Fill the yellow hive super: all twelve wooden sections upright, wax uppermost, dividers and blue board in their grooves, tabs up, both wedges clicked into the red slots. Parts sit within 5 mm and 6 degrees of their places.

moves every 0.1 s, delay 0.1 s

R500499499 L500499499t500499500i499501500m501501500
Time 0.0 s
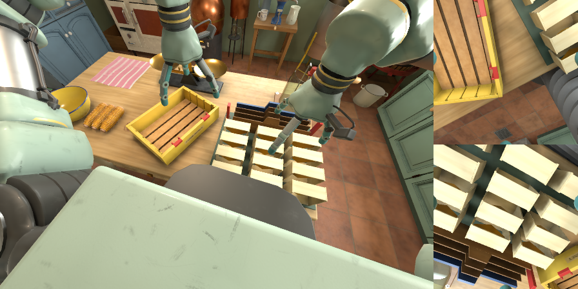C560 R550580307500600500405500532142t500418647i571541647m429541647e615534285 L480569339500600500595500469142t500582647i571459647m429459647e411517330 E518559

R507496495 L502501496500495500500t500491500i492505500m508505500
R516491489 L505505492500488500500t500488500i490506500m510506500
R531484480 L509511486500477500500t500489500i490505500m510505500
R545478472 L513517481500467500500t500492500i490505500m509505500
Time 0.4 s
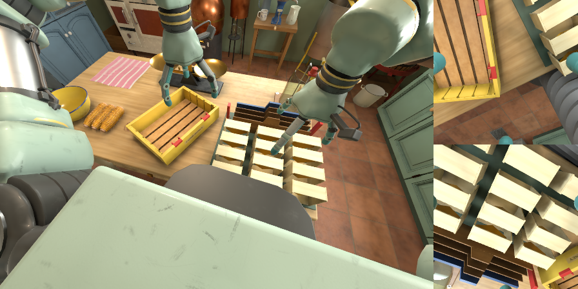C560 R555578304500600500405500532142t500418647i571541647m429541647e618533281 L482571337500600500598500482122t500569647i560465647m440465647e412518331 E518559

R556475466 L516521477500460500500t500494500i490505500m510505500
R562475462 L518523476500456500500t500495500i491506500m510506500
R565478460 L518524475500454500500t500495500i491506500m509506500
R566481459 L518524475500453500500t500493500i490506500m510506500
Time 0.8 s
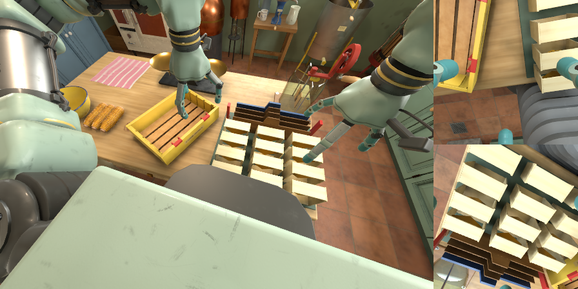C560 R571571295500600500405500532142t500418647i571541647m429541647e631530263 L486577331500600500598500520102t500563647i550471647m450471647e416523335 E518559

R566485459 L517525475500453500500t500492500i490506500m510506500
R566489459 L517525475500453500500t500491500i496502500m504502500
R566492459 L517525475500453500500t500492500i496502500m504502500
R566495459 L517524475500453500500t500492500i497502500
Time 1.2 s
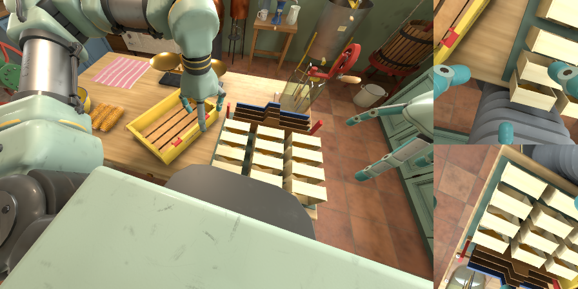C560 R591568283500600500405499532142t500418647i571541647m429541647e640530237 L491585324500600500577500564083t500553647i542476647m458476647e423530339 E518559

R566496459 L517524475500453500500t500497500i499500500m501500500
R566497459 L517524475500453500500t500493499i487508498m513508498
R566497459 L516525475500453499500t500496500i499501500m501501500
R565497460 L516525475500453499500t500490499i489506498m511507498
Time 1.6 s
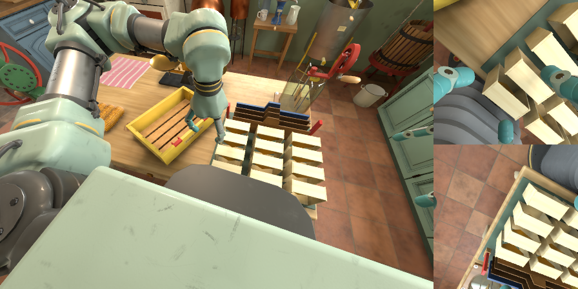C560 R612567271499600500405499532142t500418647i571541647m429541647e642535214 L496593317500600500538500592067t500545647i534481646m466480646e432538343 E518559

R558498464 L516525475500453499500t500499500i505497500m495497500
R547498471 L516524475500453500500t500502500
R532498480 L516524475500453500500
R518498489500500499500 L516525476500453500500t500502500
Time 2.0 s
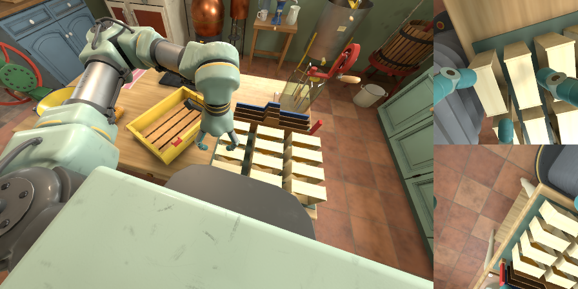C560 R628567262499600500405499532142t500418647i571541647m429541647e641541201 L501600310500600500491500600072t500545647i538478646m462478646e442548345 E518559

R507498495 L516525476500453500500
L516524476500454500500
L514521478500459499500
L512517481500466499500
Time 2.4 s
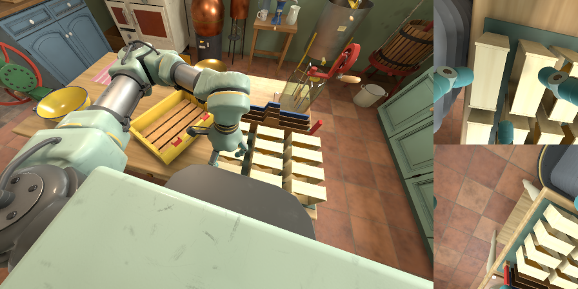C560 R630567260500600500405500532142t500418647i571541647m429541647e641542200 L507609302500600500442500582074t500545646i539478646m461478646e452559345 E518559

L507512487500476499500
L504506492
hold
L499500498500498500500
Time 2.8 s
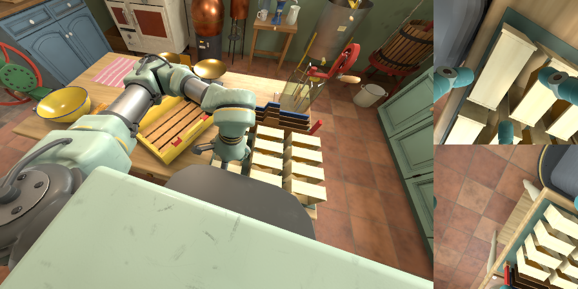C560 R630567261500600500405500532142t500418647i571541647m429541647e641542200 L509611300500600500430500571074t500545646i539478646m461478646e456564344 E518559

L499499499
hold
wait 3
R498496498 L498498499
hold
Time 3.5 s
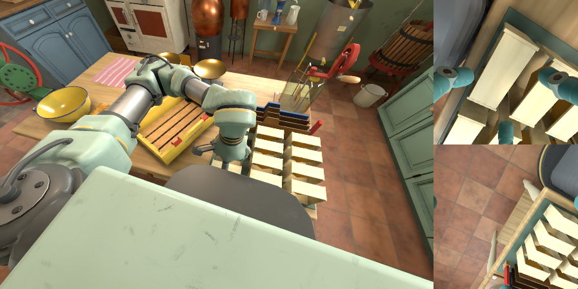C560 R630567260500600500405500532142t500418647i571541647m429541647e641542200 L509611300500600500430500571074t500545646i539478646m461478646e456564344 E518559

hold
hold
hold
L498505500
L498511500
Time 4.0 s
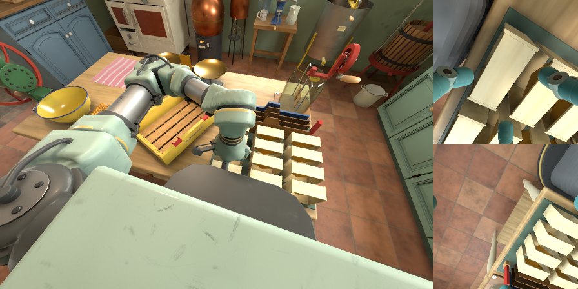C560 R630566260500600500405500532142t500418647i571541647m429541647e641542200 L509611300500600500430500571074t500545646i539478646m461478646e456564344 E518559

L498517500
L499520500
L499520499
L499518499
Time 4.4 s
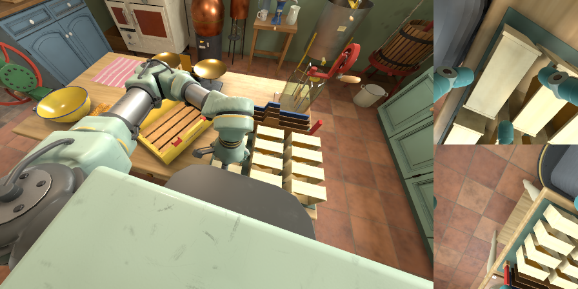C560 R630566260500600500405500532142t500418647i571541647m429541647e641542200 L509617300500600500430500571074t500545646i539478646m461478646e455568343 E518559

L499512499
hold
L498502499
hold
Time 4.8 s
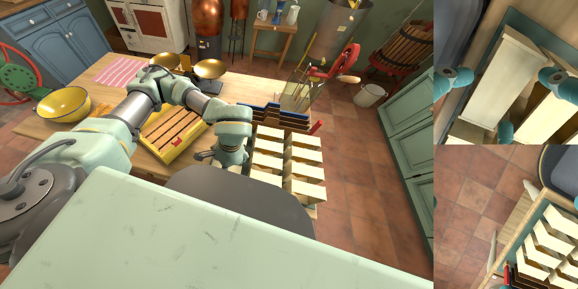C560 R630566260500600500405500532142t500418647i571541647m429541647e641542200 L509620300500600500430500571074t500545646i539478646m461478646e454570343 E518559

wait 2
Lt500496500i497502500m503502500
Lt500488500i490506500m510506500
Lt500497500i496502500m504502500
Lt500498500
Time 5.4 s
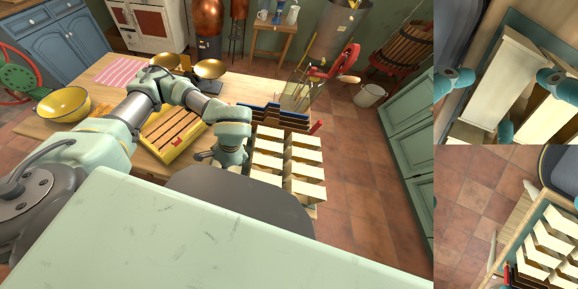C560 R630566260500600500405500532142t500418647i571541647m429541647e641542200 L508620300500600500430500571060t500538647i533481646m467481646e454570343 E518559

Lt500495500i500500501m504502500
Lt500495500i500500501m504502500
Lt500495500
Lt500499500i497502499
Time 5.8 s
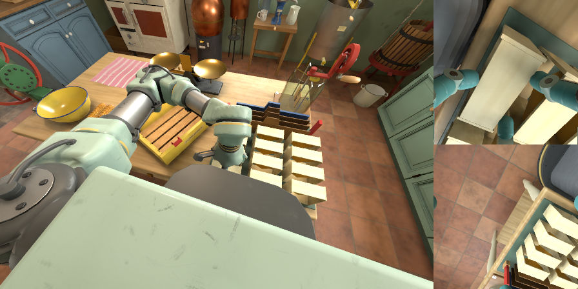C560 R630566260500600500405500532142t500418647i571541647m429541647e641542200 L508620300500600500430500571057t500535647i534480647m469482646e454570343 E518559

L499497499t500498499i495503498m502501499
L499486498t500497499i494503498m503502499
L499472497i496503499
L498453495
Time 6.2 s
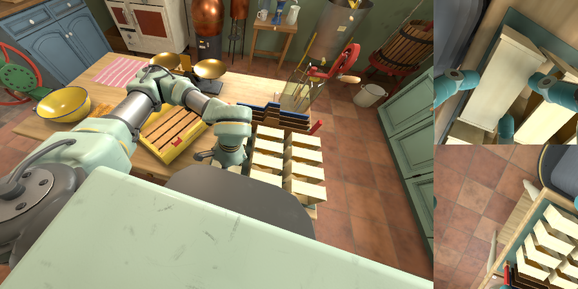C560 R630566260500600500405500532142t500418647i571541647m429541647e641542200 L508619299500600500430500571054t500533646i533481646m470484646e455568343 E518559

L496438495m503500500
L488430499500497500500
L478430505500494500500
L463444517500488500500
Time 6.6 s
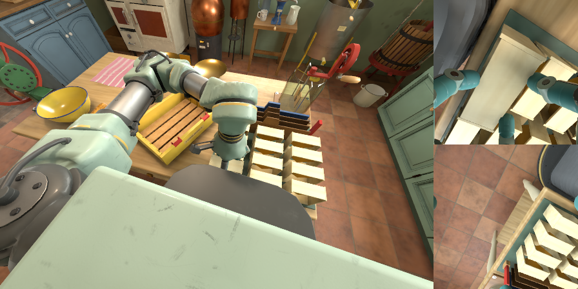C560 R629566260500600500405500532142t500418647i571541647m429541647e641542200 L507601299500600500429500570054t500533646i533481646m471484646e456556345 E518559

L450461528500483500500
L440479537500480500500
L435490541499478500500
L434496542499477500500
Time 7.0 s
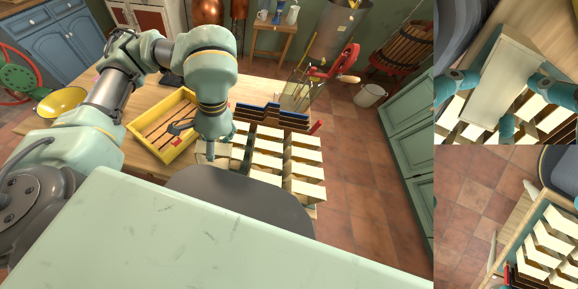C560 R629566260500600500405500532142t500418647i571541647m429541647e641542200 L493590307501600500418500558054t500533646i533481646m471484646e433550344 E518559

L434498543500477501500
L434498543500477501500
L434498543501477501500
L433499543500477500500
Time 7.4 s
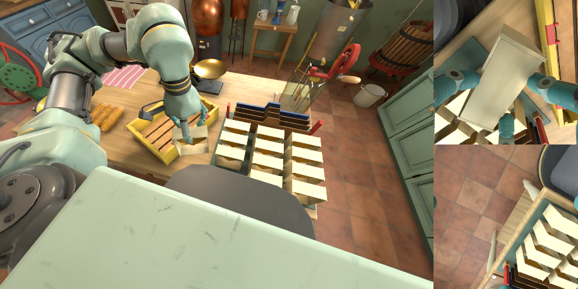C560 R630566260500600500405500532142t500418647i571541647m429541647e641542200 L474589320500600499407501537054t500533646i533481646m471484646e405549334 E518559

L433499544501477500500
L433499544500477500500
L433499544501477501500
L433499544500477501500
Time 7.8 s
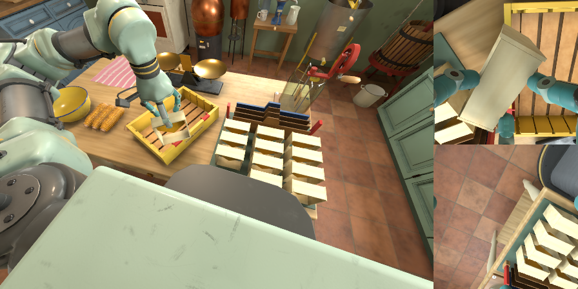C560 R630566260500600500405500532142t500418647i571541647m429541647e642542200 L455589334501600499401501513054t500533646i533481646m471484646e386548320 E518559

L433499544501477501500
L434499543501477501500m503499500
L434500543501477500500
L435504542501477500500
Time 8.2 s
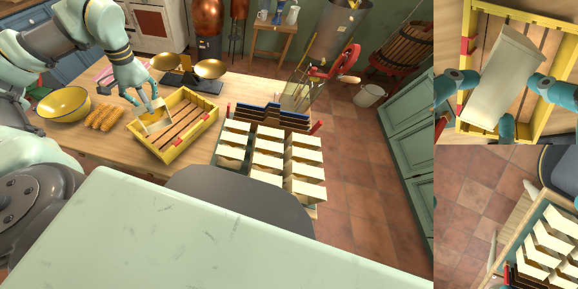C560 R630566260500600500405500532142t500418647i571541647m429541647e642542200 L435589348500600499401500489054t500533646i533481646m471484646e377547310 E518559

L439510540500478500500
L452518531500483501500
L467523521500489501500
L483520510
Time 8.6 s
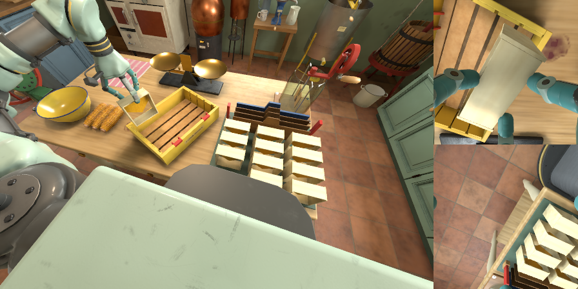C560 R630566260500600500405500532142t500418647i571541647m429541647e642542200 L418593359501600499405501468054t500533646i533481646m471483646e374549306 E518559

L492513504
L498506500
hold
L500500499
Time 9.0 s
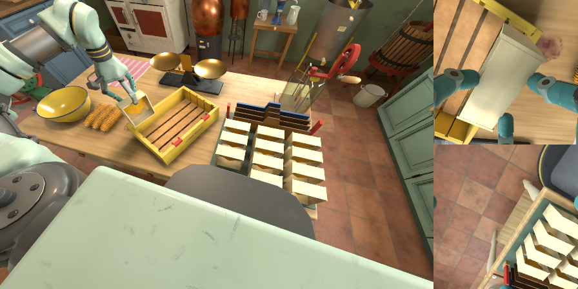C560 R630566260500600500405500532142t500418647i571541647m429541647e642542200 L415597361500600499406500465054t500533646i533481646m471483646e374550305 E518559

hold
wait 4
L501498498
hold
hold
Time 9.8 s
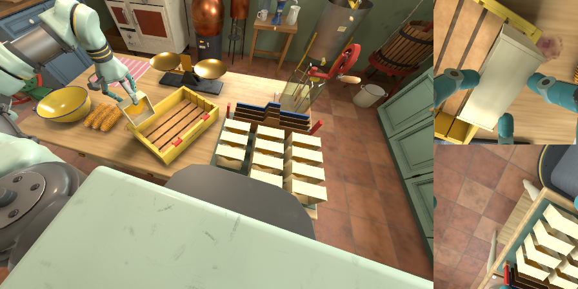C560 R630566260500600500405500532142t500418647i571541647m429541647e642542200 L415597361500600499406500465054t500533646i533481646m471483646e374550305 E518559

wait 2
L498505500501500499500
L497513501502500499500
L496528501
L497541500
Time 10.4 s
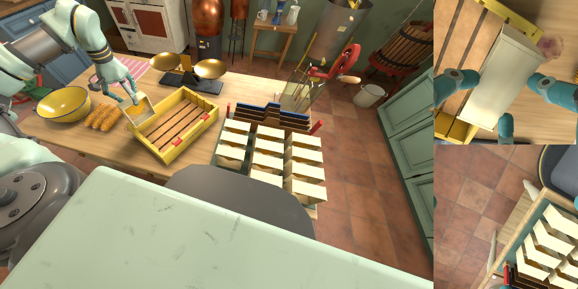C560 R630566260500600500405500532142t500418647i571541647m429541647e642542200 L415600362501600501406501465054t500533646i533481646m471483646e373550304 E518559

L498546499
L498544499
L496535499i495502500m502501499
L495526499
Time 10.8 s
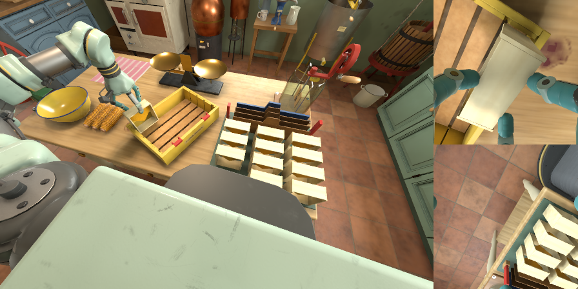C560 R630566260500600500405500532142t500418647i571541647m429541647e642542200 L414614362501600501406501465054t500533646i533481647m471483646e373554304 E518559

L495517499
L497511499
L498506499
L499504499
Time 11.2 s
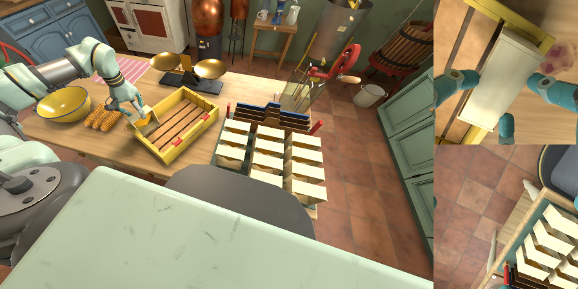C560 R630566260500600500405500532142t500418647i571541647m429541647e642542200 L413619362501600501406501466053t500533646i533481647m471484646e373555303 E518559

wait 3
Lt500499500i497503499m501499500
Li499501500
Lt500501500i501500500m499500500
Lt500502500i502499500m498499500
Lt500504500i503498500m497498500
Lt500505500i504498500m496497500
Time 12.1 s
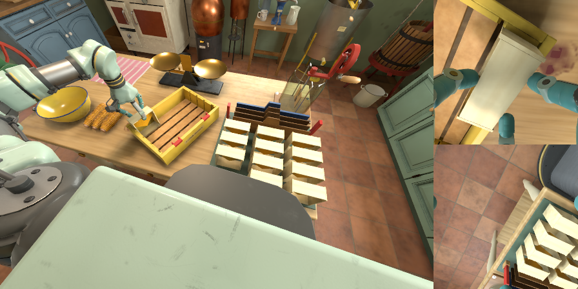C560 R630566260500600500405500532142t500418647i571541647m429541647e642542200 L413620362501600501406501465056t500534646i535480647m470484646e373555303 E518559

Lt500510500i506497499m492495500
Li503498499m493495500
hold
hold
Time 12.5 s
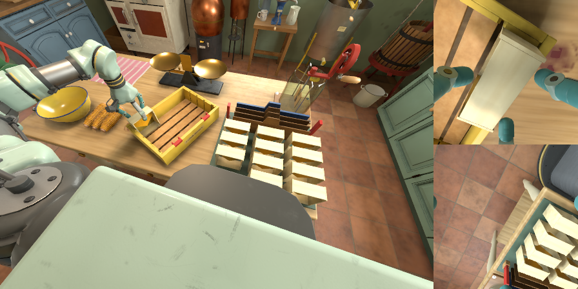C560 R630566260500600500405500532142t500418647i571541647m429541647e642542200 L413620362501600501406501465072t500544646i539477646m463479646e373555303 E518559

hold
L500498499
L500496499
L500489499
L502482498500501500500
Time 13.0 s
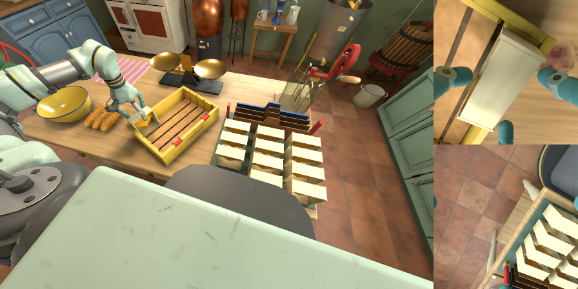C560 R630566260500600500405500532142t500418647i571541647m429541647e642542200 L413619362501600501406501465074t500544646i539477646m461478646e373555303 E518559

L514475491500504500500
L530473483500507500500
L547476473500511500500
L559482467500514500500
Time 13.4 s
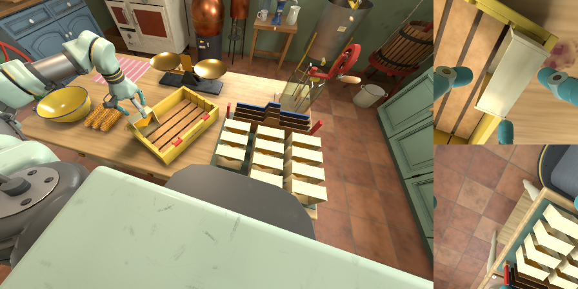C560 R630566260500600500405500532142t500418647i571541647m429541647e642542200 L419612358501600501404501471074t500544646i539477646m461478646e373554304 E518559

L566488463500515500500e516501523
L569492461500516500500
L569494461500516500500
L569495461499516500500
